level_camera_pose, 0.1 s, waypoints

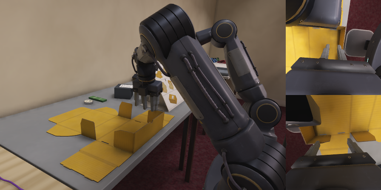R 30 303 871, 0 100 0, -86 1 50, 93. L 39 277 778, 13 97 23, 86 0 -50, 26. Base. Camera 396, 1 28 96, 100 -5 0
R508576468500600500414501550093 L510569445513597523586500450026 B500500500

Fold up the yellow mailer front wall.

R508577467499600500414499551093 L515572442513597522586500449026
